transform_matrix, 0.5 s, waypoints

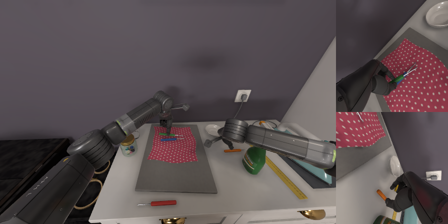R 553 -286 268, 2 -50 -87, 99 12 -4, 16, tips 15 25 124, 15 69 126, 6 44 74, -10 40 66, -22 39 60. L 617 21 275, -33 2 -94, -94 10 33, 0, tips 15 -38 124, 16 -59 126, 7 -45 63, -10 -43 56, -22 -42 51. Base. Camera 141 2 707, 85 4 -52, 4 -100 -1
right matrix: -0.124 0.992 0.024 0.553 0.858 0.119 -0.499 -0.286 -0.498 -0.041 -0.866 0.268; gripper: 0.016; thumb: 0.015 0.025 0.124; index: 0.015 0.069 0.126; middle: 0.006 0.044 0.074; ring: -0.010 0.040 0.066; little: -0.022 0.039 0.060
left matrix: -0.098 -0.940 -0.327 0.617 -0.995 0.096 0.020 0.021 0.013 0.328 -0.945 0.275; gripper: 0.000; thumb: 0.015 -0.038 0.124; index: 0.016 -0.059 0.126; middle: 0.007 -0.045 0.063; ring: -0.010 -0.043 0.056; little: -0.022 -0.042 0.051
base: 0.000 0.000 0.000

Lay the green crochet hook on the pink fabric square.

right matrix: -0.124 0.992 0.023 0.553 0.859 0.119 -0.499 -0.286 -0.497 -0.042 -0.866 0.268; thumb: 0.015 0.026 0.124; middle: 0.006 0.043 0.074; little: -0.021 0.039 0.060
left matrix: 0.021 -0.938 -0.345 0.633 -1.000 -0.022 -0.001 0.012 -0.006 0.345 -0.939 0.249; thumb: 0.016 -0.050 0.120; index: 0.018 -0.045 0.121; little: -0.021 -0.041 0.051
